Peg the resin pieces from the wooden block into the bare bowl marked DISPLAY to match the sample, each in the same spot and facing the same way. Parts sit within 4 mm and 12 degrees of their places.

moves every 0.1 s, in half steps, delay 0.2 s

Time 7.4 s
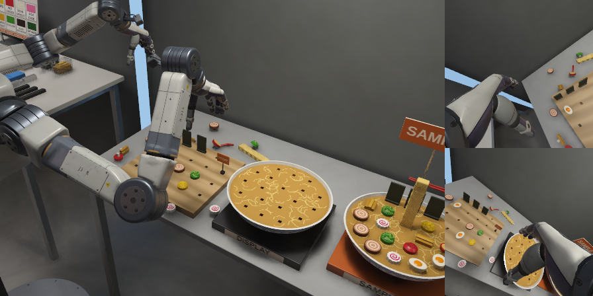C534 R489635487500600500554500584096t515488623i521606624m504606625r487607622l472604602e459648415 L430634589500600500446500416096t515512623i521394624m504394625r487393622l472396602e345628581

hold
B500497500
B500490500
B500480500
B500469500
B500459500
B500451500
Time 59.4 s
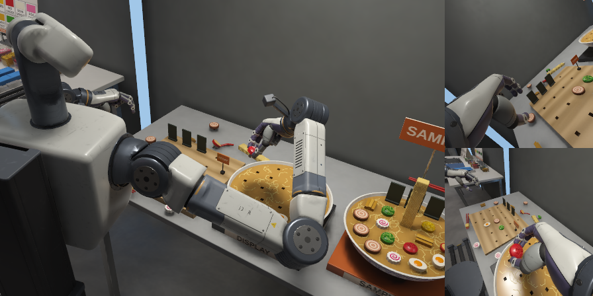C534 R528661483454588491495508600028t515525624i524568625m506568625r490542556l478542551e544658395 L414677562543587523428549450047t515484624i523423625m506422625r490460566l479461559e314683499

R548570461506506459500 L416480543488466517500
R548574461507504461500e446552456 L418478539489466514500
R545574463507504464500 L417474534490466513500
R540572467503506466500 L417472529490466513500
R525564480502504477500 L416470527492464512500
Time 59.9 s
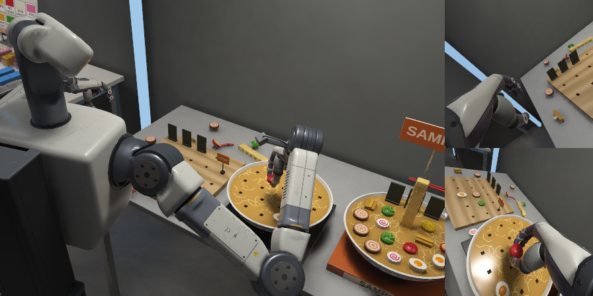C534 R541677474483599498502503600028t515525624i524568625m506568625r490542556l478542551e532673386 L394674572525594522439533428047t515484624i523423625m506422625r490460566l479461559e307673502

R511550491 L422472525492466509500
R502530499500500497500 L437476521494472508500
L455482514495480507500
L475490507498490504500
hold
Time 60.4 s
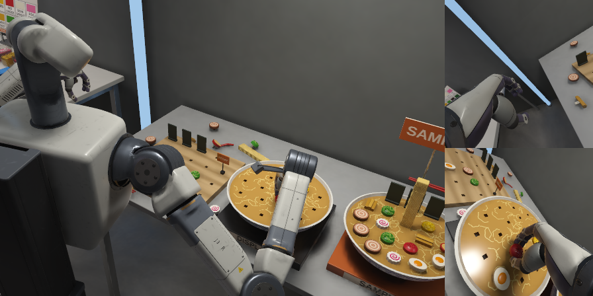C534 R547691469500600500505500600028t515525624i524568625m506568625r490542556l478542551e522681379 L372666579509598519462521410047t515484624i523423625m506422625r490460566l479461559e302665503

hold
L503500500500500500500
hold
R500502500
R502504499
R502506499
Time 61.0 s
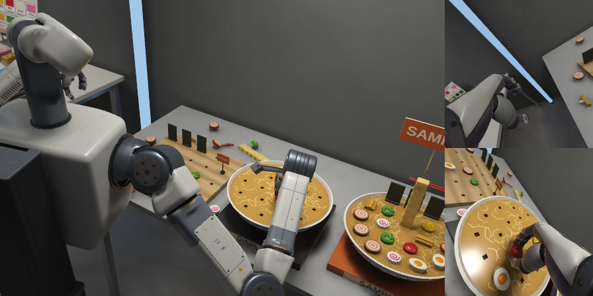C534 R547691469500600500505500600028t515525624i524568625m506568625r490542556l478542551e522681379 L370665580508598519465521409047t515484624i523423625m506422625r490460566l479461559e302664503

R500508500500498500500
R500508500
R500508500
R500506500
R500506500
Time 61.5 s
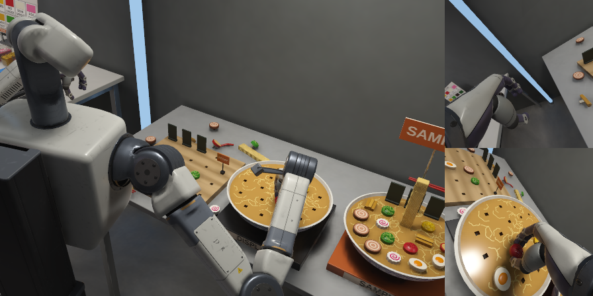C534 R547693469500600500504500600028t515525624i524568625m506568625r490542556l478542551e521682379 L371665580508598519465521409047t515484624i523423625m506422625r490460566l479461559e302664503

R500506500
R500506500
R500506500t501522493i498487496r500501500
R500508500
R500508500
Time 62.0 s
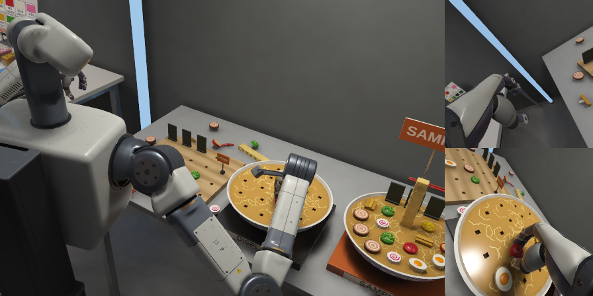C534 R547694469500600500504500600028t515525624i524568625m506568625r490542556l478542551e520682378 L371665580508598519465521409047t515484624i523423625m506422625r490460566l479461559e302664503

R500508500
R500508500
R500510500
hold
R500504500
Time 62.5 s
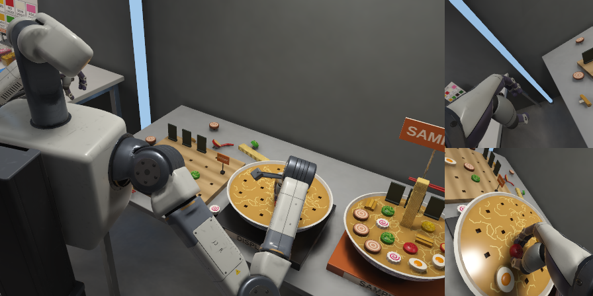C534 R547697469500600500504500600028t514524624i524567625m506568625r490543556l478542551e520683378 L371665580508598519465521409047t515484624i523423625m506422625r490460566l479461559e302664503

hold
L500500500
hold
R500500500
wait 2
L500500500
Rt502520495i498490497m500491497
Rt501508498i499496499m500496499
Rt500499500i500501500m500501500
Rt500497500i500503500m500503500
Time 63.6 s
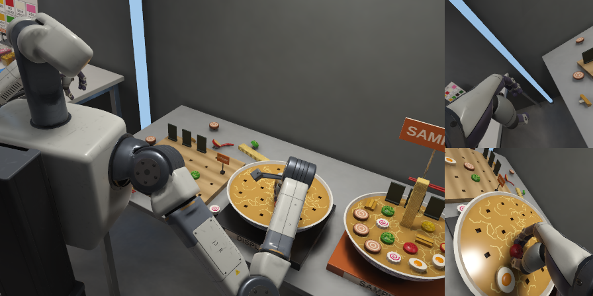C534 R547697470500600500504500600028t514524624i524567625m506568625r490543556l478542551e519683378 L370665580508598519465521409047t515484624i523423625m506422625r490460566l479461559e302664503

Rt500496500i500505500m500505500
Rt500494500i500507500m500507500r500499502l500499503
Rt500495500m500506500r500498506
Rt501498500r500499505l501498506
Rm500502500r500499503l500499503
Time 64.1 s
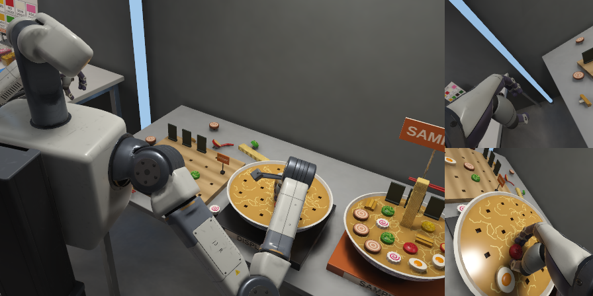C534 R547697470500600500504500600040t514518624i524574625m506574625r490542557l478541552e519683378 L370665580508598519465521409047t515484624i523423625m506422625r490460566l479461559e302664503

Rr500500502
Rr500500502l500500502
R500486500r500500503
R500470500m500499500
R500458500r500500502l501500502
R500456500
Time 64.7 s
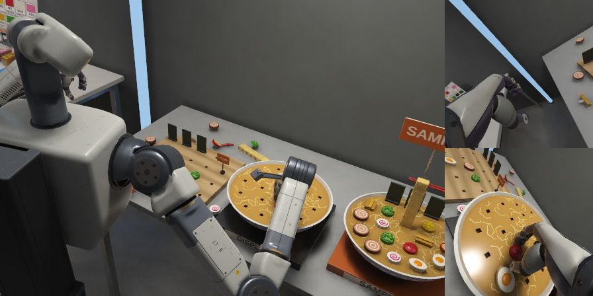C534 R547696469500600500504500600044t515517624i524576625m506577625r490541563l478540557e520683378 L370665580508598519465521409047t515484624i523423625m506422625r490460566l479461559e302664503

R500470500r500499501
Rr500499501
R500498500
hold
hold
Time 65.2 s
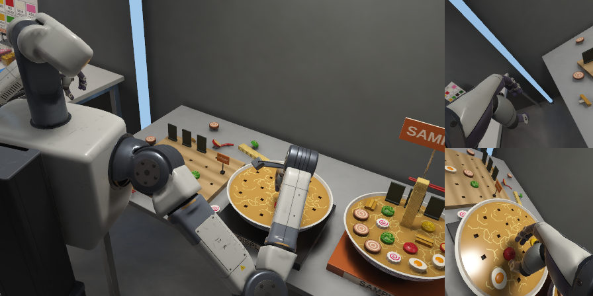C534 R547688469500600500504500600043t515518624i524576625m506576625r490540566l479540559e523680380 L370665580508598519465521409047t515484624i523423625m506422625r490460566l479461559e302664503

Ri500501500
Rt500495501i499507501m499492497
Rt500485502i496518502m499476482
Rt500477500i495524500m499471466
Rt500476498i494521498m500478458
Ri494513496m501492471
Rt500491498i496506498m501497483
Rm501499492
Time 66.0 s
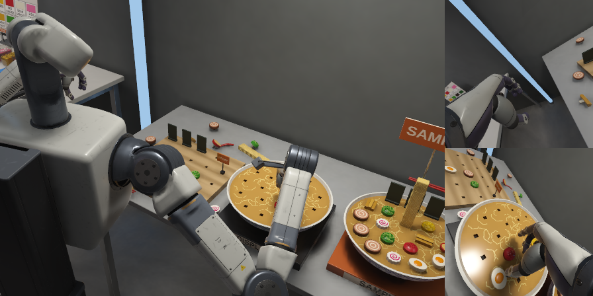C534 R547688469500600500504500600062t515496625i519600626m505546593r490540566l479540559e524680380 L370665580508598519465521409047t515484624i523423625m506422625r490460566l479461559e302664503

hold
R499500508t500509501i500489501
R497500528500498497500t500512501
R494500556501496494500t500514501i500485501
R490502583501494492500t500512500i500487500
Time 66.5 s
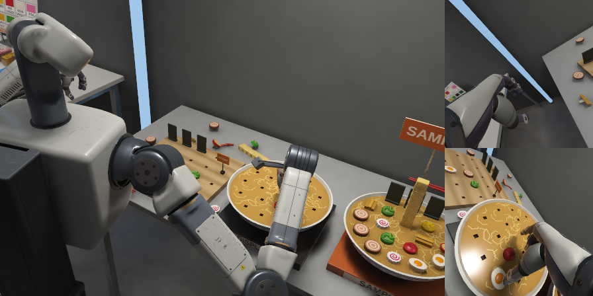C534 R547688470500600500504500600069t515489623i515603624m506544574r490540566l479540559e524680380 L370665580508598519465521409047t515484624i523423625m506422625r490460566l479461559e302664503

R487502601502492490500t500513500i500487500
R486500609504490489500t500513500i500488500
R484500611504490489500t500511500i500495500
R485500605504490489500t500504500i500496500
R487500601504490489500t500502500i500498500e536468582
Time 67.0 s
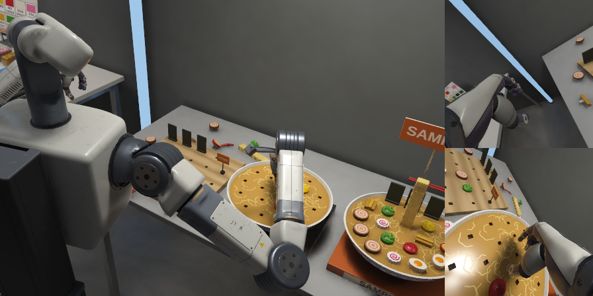C534 R545688492507600501498499600037t515510624i515581625m506544574r490540566l479540559e537671392 L370665580507598519465520409047t515484624i523423625m506422625r490460566l479461559e302664503

R488500600504488486500t500498500i500499500e516502593
R485500602504488486500t500506499i500492499m500500499r500500499
R483500606506486485500t500502500i500497500m499500500r499500500
R482500610505486483500t501510499i501490499m500500498r500500498l500500499
R483502612505484483500t500499500i500504500m500500501r500500501l500499500
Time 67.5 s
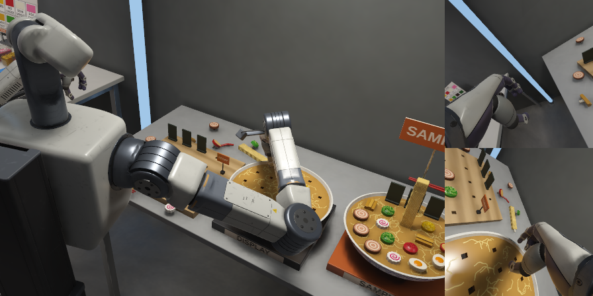C534 R543688515517599503489498599030t515515624i515577625m506544574r490540566l479540559e545666415 L370665580507598519465520409047t515484624i523423625m506422625r490460566l479461559e302664503

R483506612505484483500
R483516609505486483500l500500501
R483526606505486483500
R485536605503486485500
R485542602504488486500
